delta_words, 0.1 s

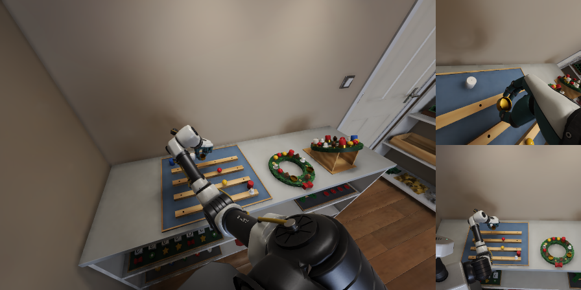R -73 533 575, -1 100 1, 52 0 85, 29, tips 15 23 124, 24 66 125, 6 66 125, -10 42 56, -22 42 51. Base. Camera 1473, 1 63 78, 100 -2 0

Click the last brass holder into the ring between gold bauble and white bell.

R right 59 up 1 away 7 cw 8 close 15t502518495i498490497m500490497r500502499l501499501 B500500500
